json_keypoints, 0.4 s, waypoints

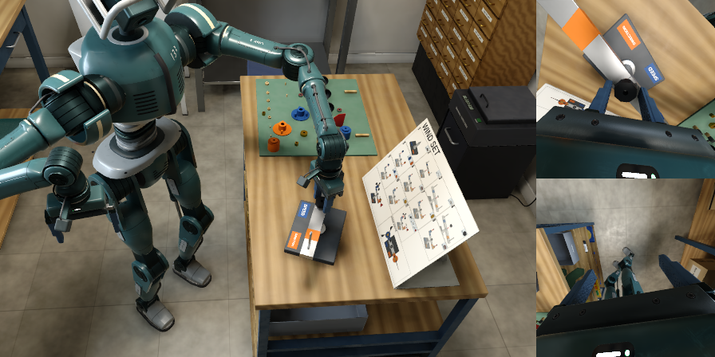R 257 -386 300, 0 -1 -100, -62 -78 1, 110. L 580 125 152, 1 -1 -100, -85 52 -2, 46. Base. Camera 927 -685 1182, -37 56 -74, 81 58 4
{"right": {"points": [257.2, -385.4, 419.8, 297.9, -335.5, 299.5, 217.0, -437.2, 300.2]}, "left": {"points": [578.7, 125.9, 271.8, 552.0, 142.3, 151.3, 608.5, 107.7, 152.3]}, "base": [0.0, 0.0, 0.000]}

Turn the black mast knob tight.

{"right": {"points": [257.6, -385.5, 420.2, 298.3, -335.7, 299.9, 217.3, -437.3, 300.6]}, "left": {"points": [578.8, 125.5, 272.2, 548.9, 114.7, 151.9, 611.8, 135.3, 152.6]}}
